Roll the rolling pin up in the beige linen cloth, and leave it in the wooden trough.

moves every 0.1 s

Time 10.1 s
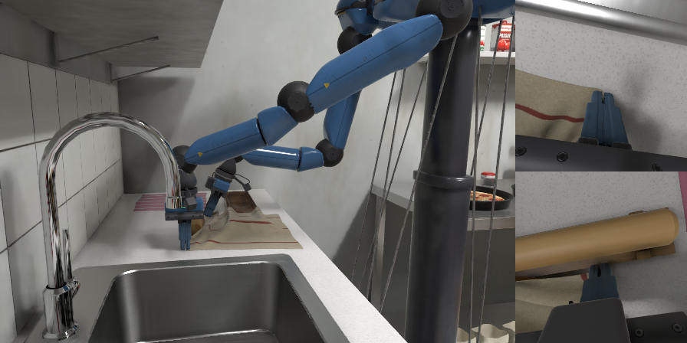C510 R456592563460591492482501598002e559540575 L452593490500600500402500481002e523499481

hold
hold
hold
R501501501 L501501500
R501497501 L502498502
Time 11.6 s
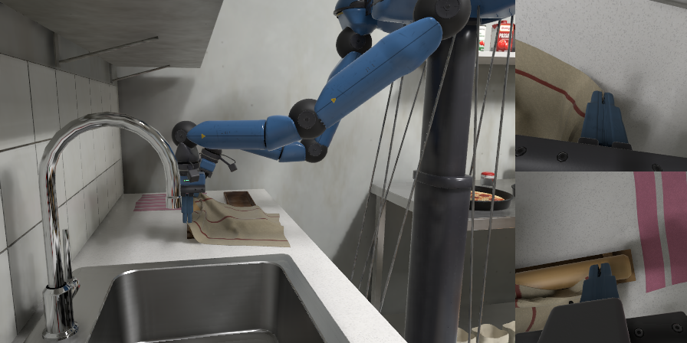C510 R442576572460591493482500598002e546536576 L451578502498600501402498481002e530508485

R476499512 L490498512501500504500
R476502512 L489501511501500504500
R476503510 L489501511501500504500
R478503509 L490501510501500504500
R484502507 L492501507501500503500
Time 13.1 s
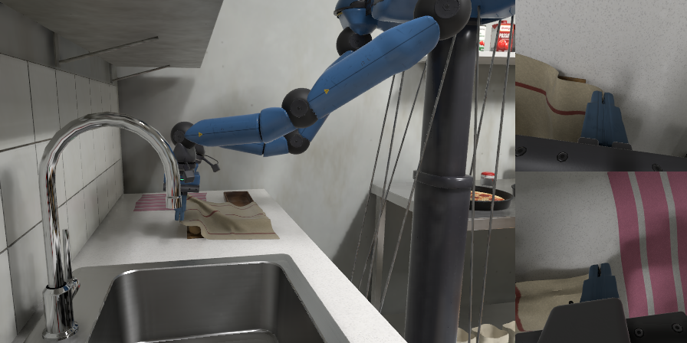C510 R428578578460591493482500598002e531529579 L444579508490599502402490481002e526502489

R503498500 L505496501
R506497501 L511494502
R509496502 L516492503
R508499501 L513497502
R504504500 L507505501
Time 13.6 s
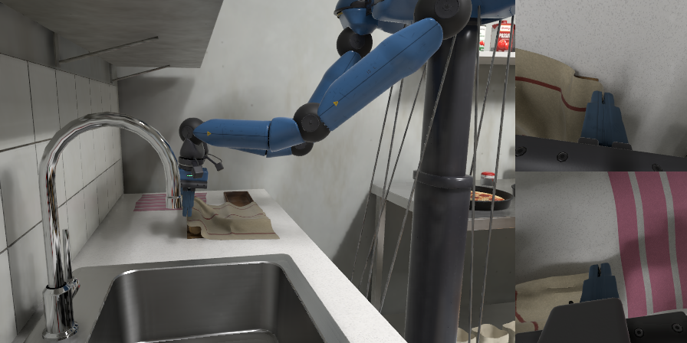C510 R431577579460591493482500598002e534531579 L450577509490599502402490481002e533511488

R500506500 L501510500
R498506500500500500528 L497511500500500500528
R498504500 L497507500
hold
hold
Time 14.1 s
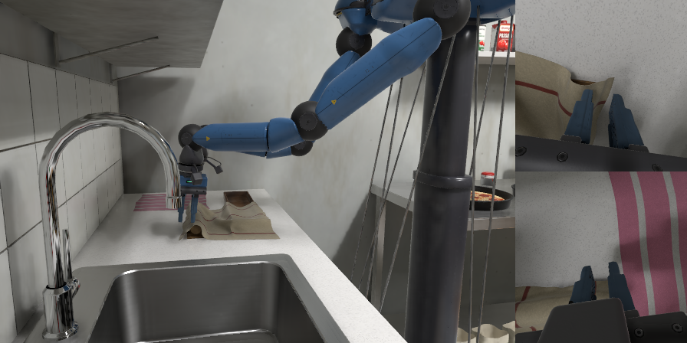C510 R431580579460591493482500598020e534531579 L449580509490599502402490481023e532510488

R501499500
hold
hold
R500495500 L500496500
R500489500 L500490500
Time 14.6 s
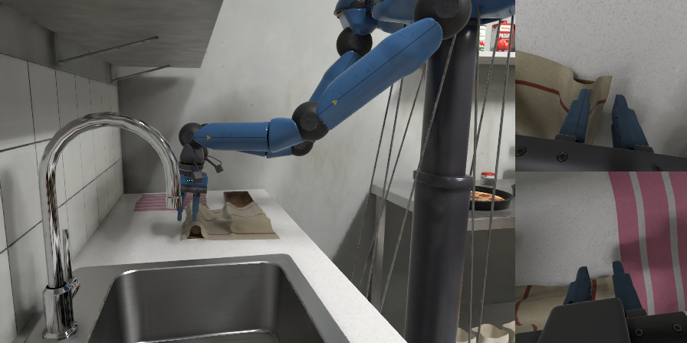C510 R431578579460591493482500598030e534531579 L449579509490599502402490481030e532510488

R501480499499501500500 L502481498
R503474497499504499530 L506474494
R506479491497513497500 L516477483
R510490484495522495500 L527486471
R512499480494527494500 L536494461
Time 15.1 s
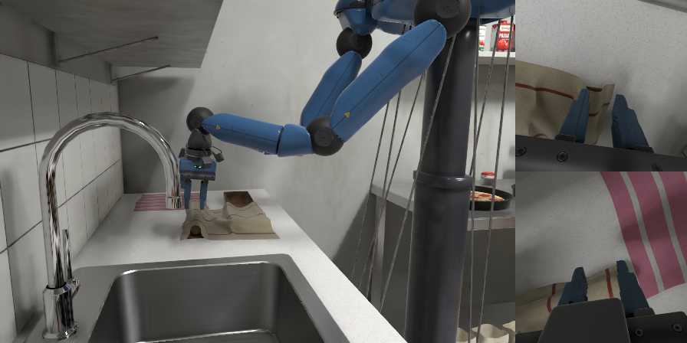C510 R433569575463593496501505600039e534531577 L456569503489599502402490481030e540519484

R514503478493530494500 L542497455
R515504477493532494500 L545499452
R515504477492533493500 L545500452
R514504477492533493500 L544500453
R514504477492532493500 L544499453
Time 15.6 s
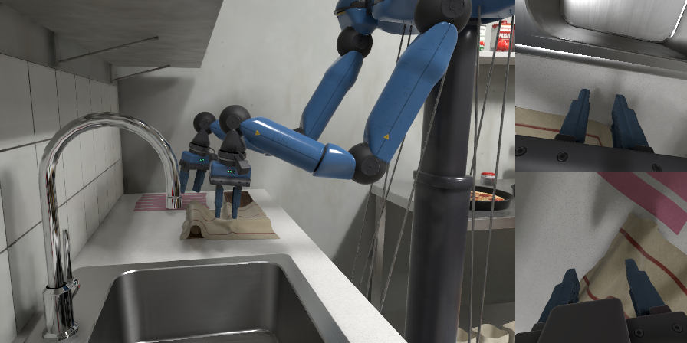C510 R442572561475597502563514576060e534531571 L482568475489599503402490481030e562534473

R515505477492532494500 L545499453
R515504476492532494500 L545500453
R514504476493531493500 L544500452500500501500
R513503477493530494500 L543499452499500503500
R511503483494524495500 L544499452498500503500
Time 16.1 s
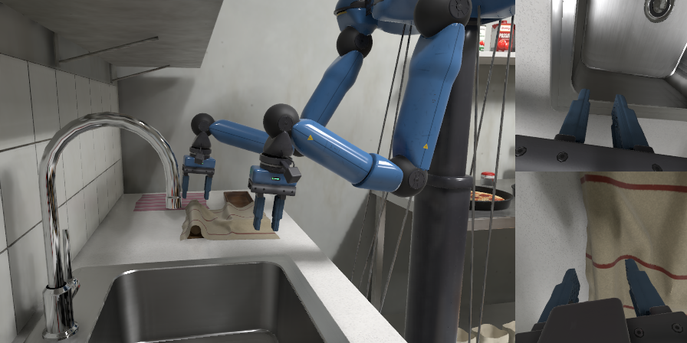C510 R449574549487599500596512527060e533530567 L506567449486599502403486481030e583540467

R507502489496515497500 L544499452497500503500
R504501495498507498500 L544499452497500502500
L544499453
L544500452497500500500
L543500451496500501500
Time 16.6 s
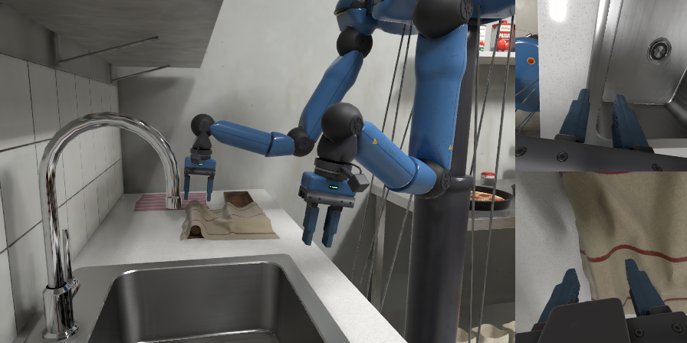C510 R451574547490599498598510517060e533530566 L528566427483598499403483482030e597542469

L542499453496500500500
L541499456497499499500
L532500466
L520500478498500499500
L510500489
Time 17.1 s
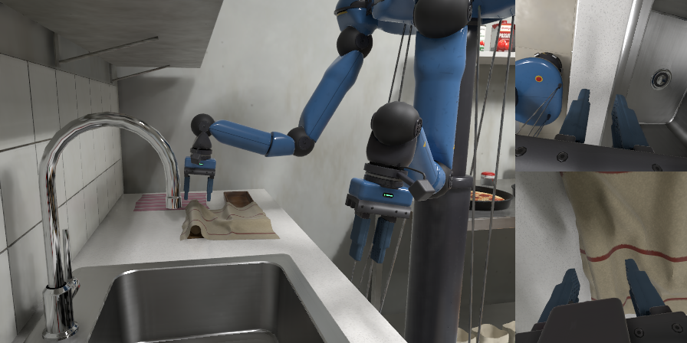C510 R451574547490599498598510517060e533530566 L547566406482598495403482482030e598542469

L504500496499500499500
hold
hold
R499505500500500502494
R499512500499500504500 L500500499
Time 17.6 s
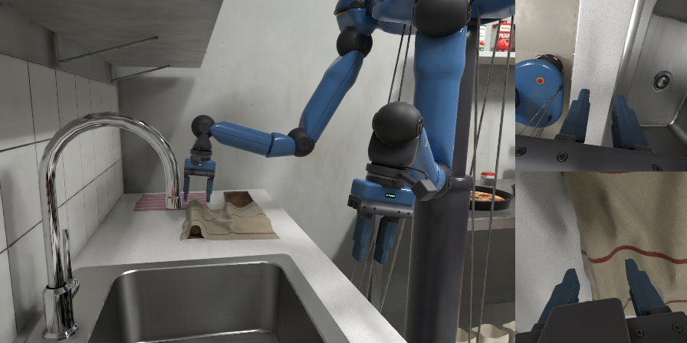C510 R450576547488599498598512517058e534530566 L547566406483598495403482482030e598542469

R499521500499500506500
R497526500499500507500
R497524500499500505500
R497518500499500503500
R497512500
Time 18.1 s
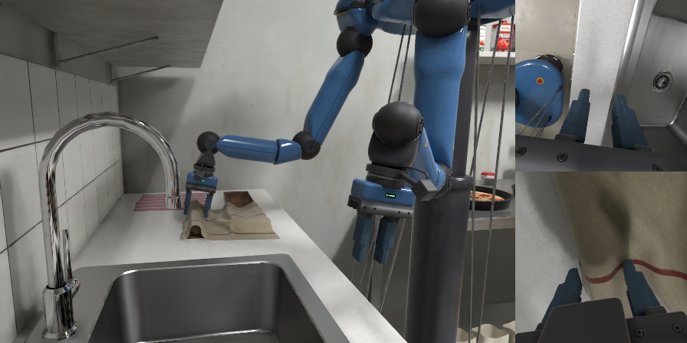C510 R449587547480598496596520517054e539533567 L547566406483598494403482482030e598542469

R498508500
hold
hold
R501499500500500500471
hold
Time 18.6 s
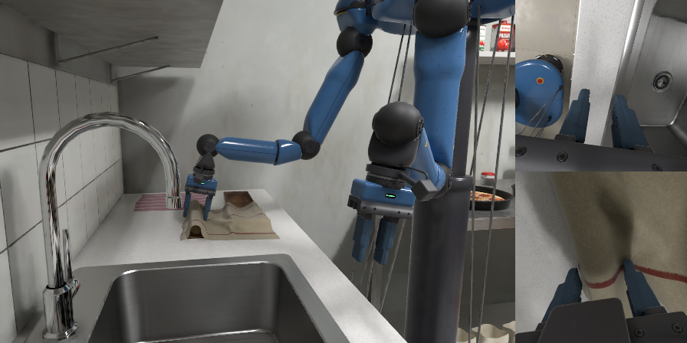C510 R449589547480598496596521517054e538533567 L547566406483598494403482482030e598542469

hold
R500500500
hold
hold
hold
R500497500
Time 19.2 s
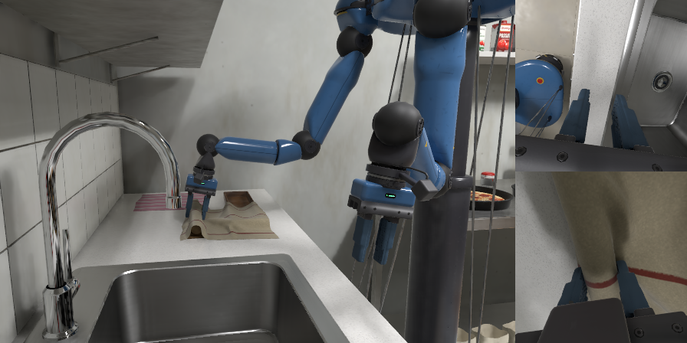C510 R449589547480598496596521517039e538533567 L547566406483598494403482482030e598542469

R500492500
R501485499
R503479496500498501500
R508476488500494501500
R514475480500490502500
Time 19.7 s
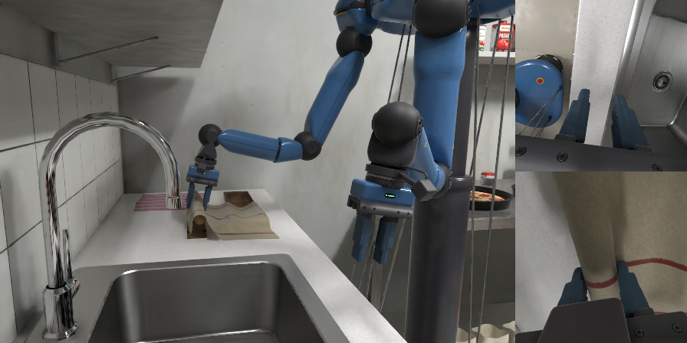C510 R451579543479598495595522523039e540533567 L547566406483598494403482482030e598542469

R518475473499487503500
R520476469499486503500
R521476467499485502500
R521476467499484502500
R521476468498484502500
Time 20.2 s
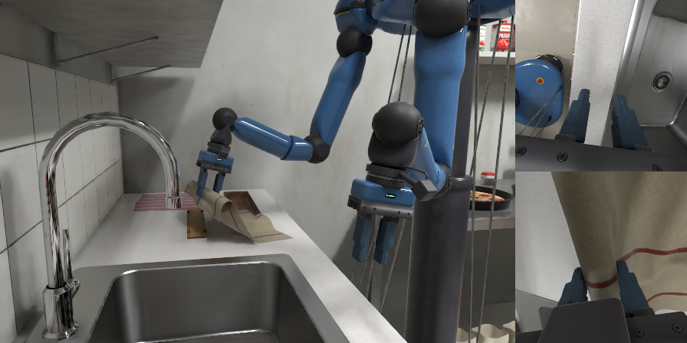C510 R462567526476596487584527548039e546535564 L547566406483598494403482482030e598542469

R521477468498484502500
R522477468498484502500
R522477467498484502500
R522478466498484502500
R523480465498483501500
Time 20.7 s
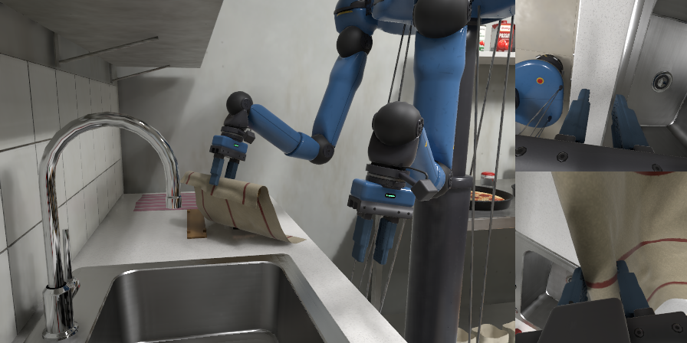C510 R474555508478595477564532570039e548535559 L547566406483598494403482482030e598542469

R524482465499483501500
R524484464499482500500
R525485463499482500500
R525486462499482500500
R526487462499482500500
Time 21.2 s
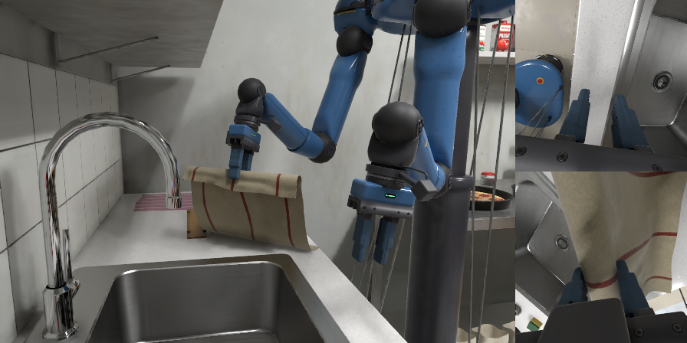C510 R488547488486594470537533587039e548533552 L547566406483598494403482482030e598542469

R526486463499482500500
R526486463499481500500
R525486462499481500500
R525487462499482500500
R525487463499482500500
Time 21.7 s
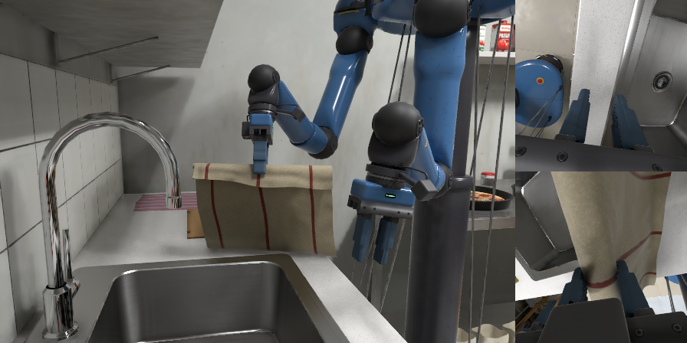C510 R502540467498594466505534594039e547528540 L547566406483598494403482482030e598542469

R525487465499482500500
R523487468499484499500
R516490476499488499500
R510494485499493500500
R505497494499497500500
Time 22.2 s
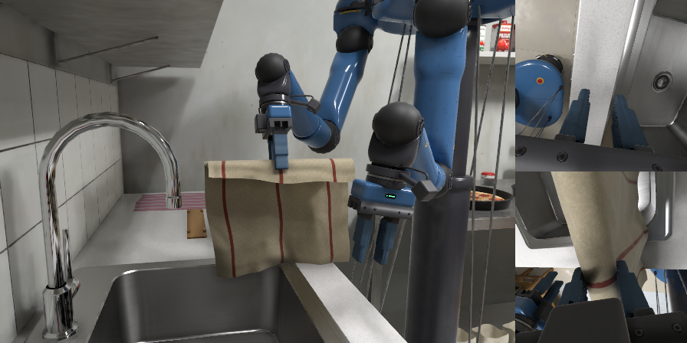C510 R512535454506593465484536592039e546523531 L547566406483598495403482482030e598542469

hold
hold
hold
hold
hold
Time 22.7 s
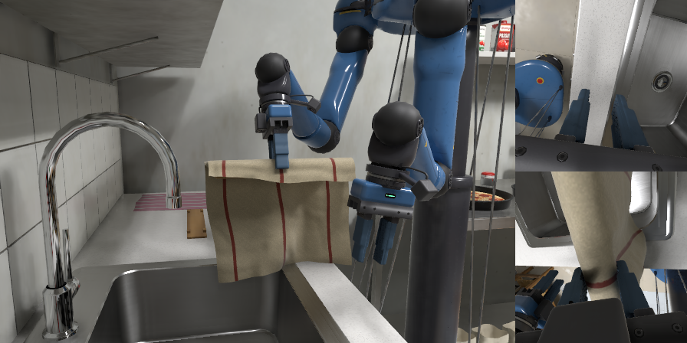C510 R511535454506593465484536592039e546523531 L547566406483598494403482482030e598542469

hold
hold
hold
hold
hold
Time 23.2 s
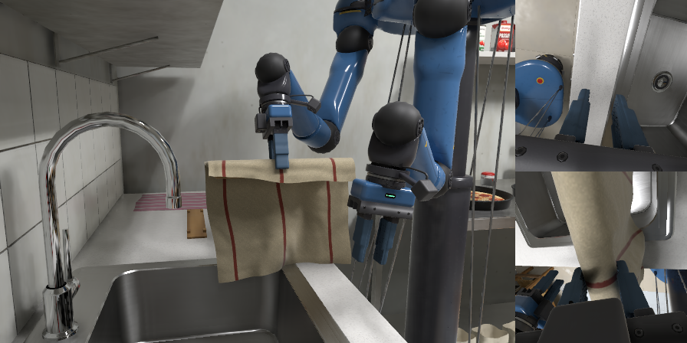C510 R511535454506593465484536592039e546523531 L547566406483598494403482482030e598542469

hold
hold
hold
hold
hold
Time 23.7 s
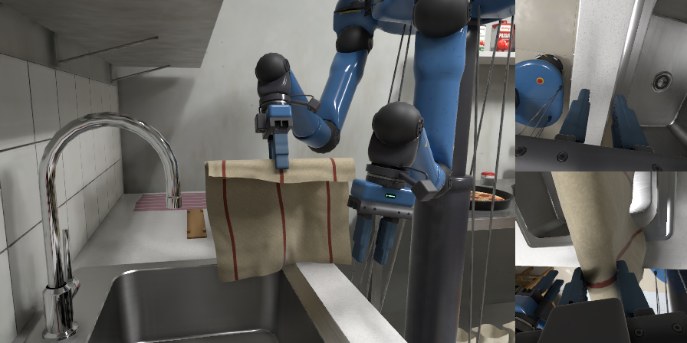C510 R511535454506593465484536592039e546523531 L547566406483598494403482482030e598542469

hold
hold
hold
hold
hold
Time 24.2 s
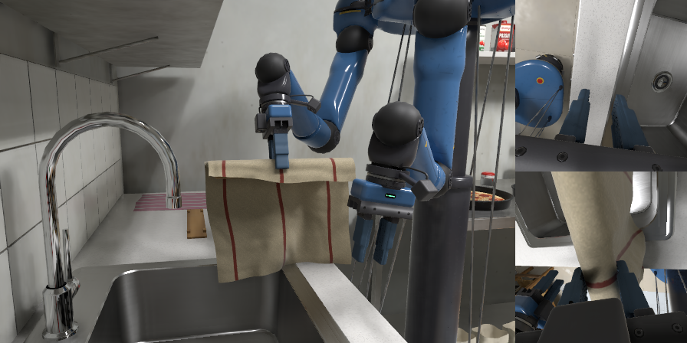C510 R511535454506593465484536592039e546523531 L547566406483598494403482482030e598542469

hold
hold
hold
R500502505
R499505512
R497510521499500500500
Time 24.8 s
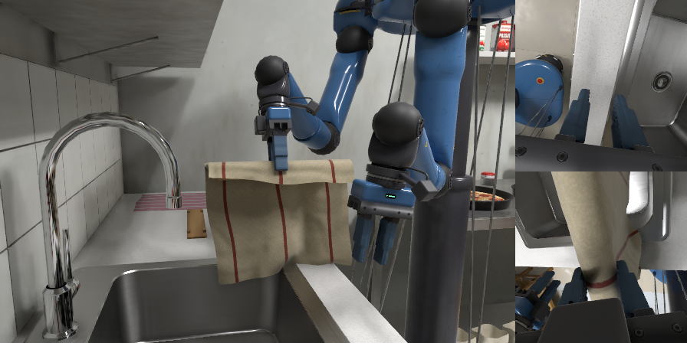C510 R511537457506593464484536592039e546524532 L547566406483598495403482482030e598542469

R495515529
R494518534499500500500
R494520536499500500500
R495522535
R495524533502499500500
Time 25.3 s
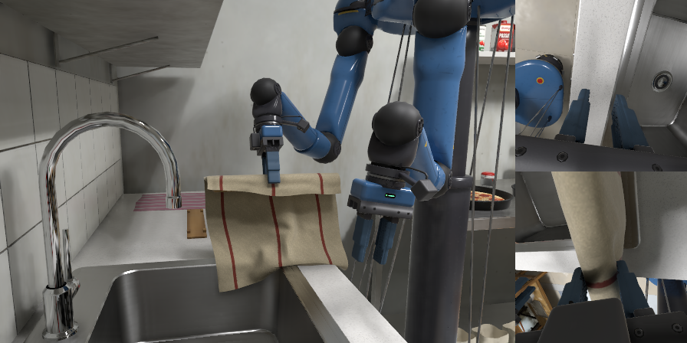C510 R508548475506593463484538591039e551533547 L547566406483598494403482482030e598542469

R494526532504500500500
R495527532505500501500
R495529532506500501500
R495530531506500501500
R495530531506500501500
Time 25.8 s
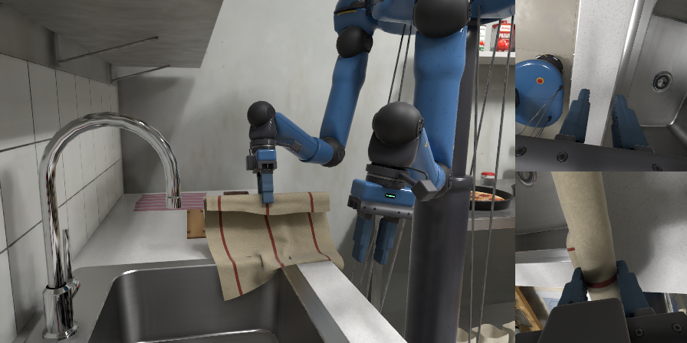C510 R505565493505596472483528594039e556537557 L547566406483598494403482482030e598542469

R495530531506500502500
R495530531506500502500
R495529530507500501500
R495528529507500501500
R496526527506500501500
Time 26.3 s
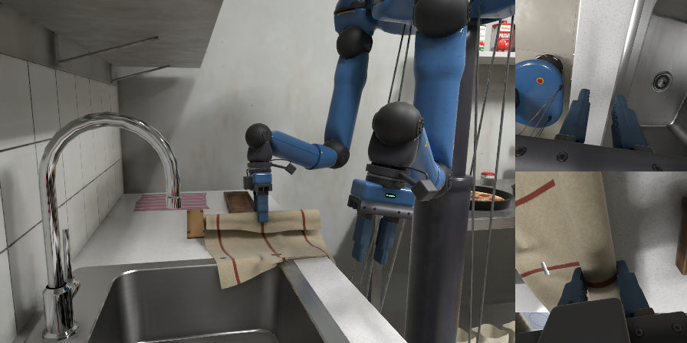C510 R502580508503599483482517597039e562540565 L547566406483598494403482482030e598542469

R497522523505500501500
R497517518504500501500
R498513514503500501500
R498509511503500501500
R499506507
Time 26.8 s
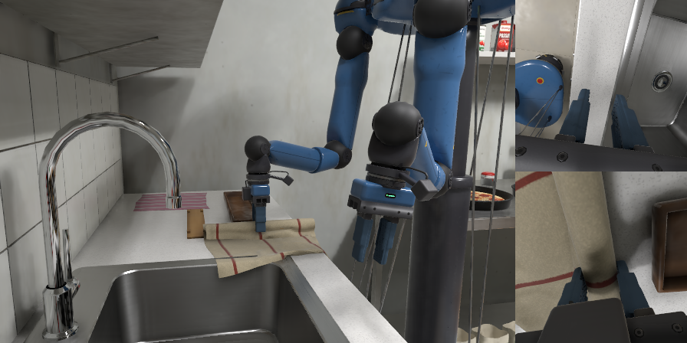C510 R500590518502600491482509598039e564540568 L547566406483598494403482482030e598542469

R500503504
R500501502
hold
R500499501501500500500
hold
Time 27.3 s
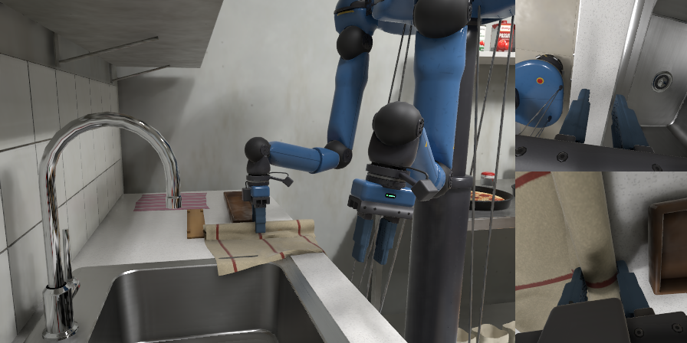C510 R500590518502600492482508598039e565540568 L547566406483598494403482482030e598542469

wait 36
R500500500500500500527
hold
hold
hold
hold
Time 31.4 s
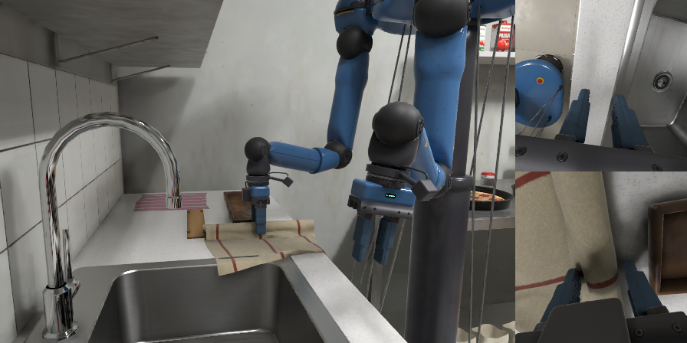C510 R500590518502600492482508598064e565540568 L547566406483598494403482482030e598542469

hold
hold
hold
R501500499
R501501494
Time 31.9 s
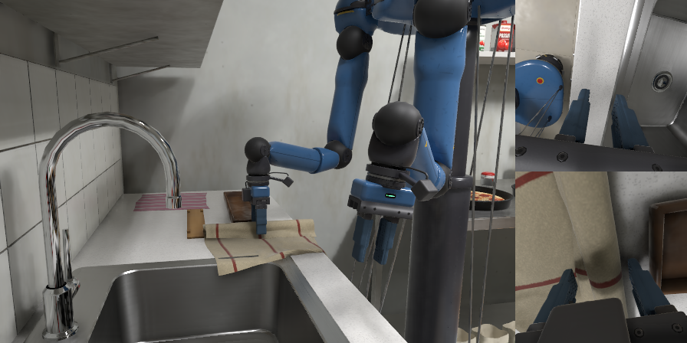C510 R500590518502600492482508598066e565540568 L547566406483598494403482482030e598542469

R502501489
R503494483
R504486480
R504483477
R505486474
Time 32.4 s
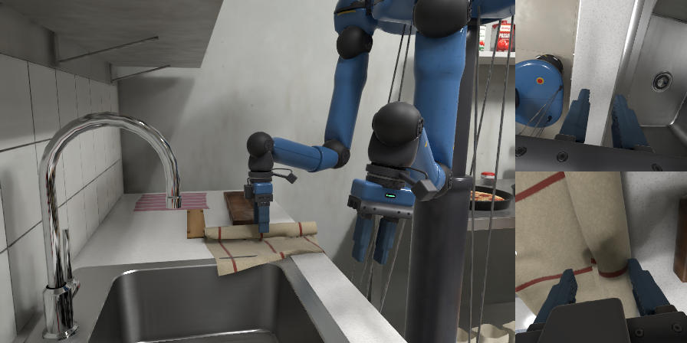C510 R502585507501600492482508598066e562540564 L547566406483598494403482482030e598542469

R505491472
R505495472
R504499476
R503502483
R502498492
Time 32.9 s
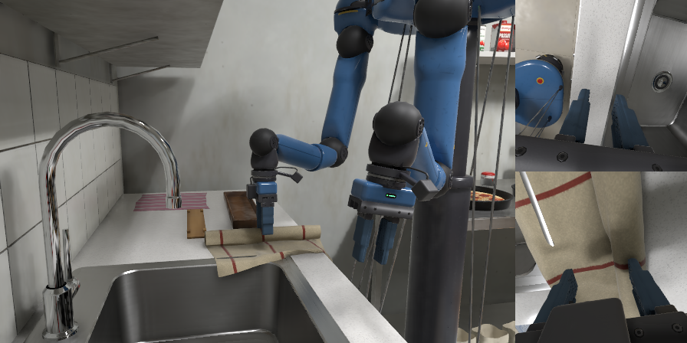C510 R504583495501600493482508598066e558537557 L547566406483598494403482482030e598542469

R500493501500500500500
R497495513501500500500
R496502523502500500500
R497513522502500501500
R498522515503500501500
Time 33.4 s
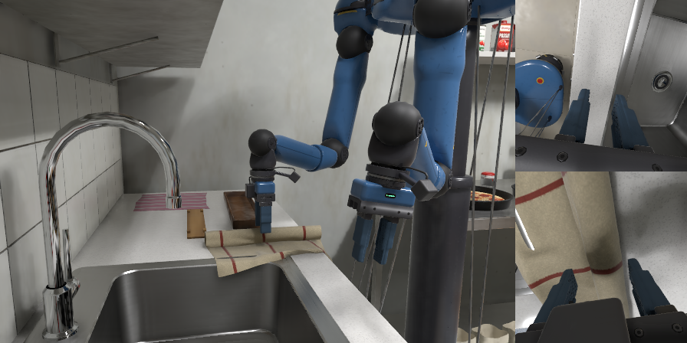C510 R503585503501600495482505598066e560538560 L547566406483598494403482482030e598542469

R499523507504500501500
R499519502504500501500
R500511496
R502502489
R504492484
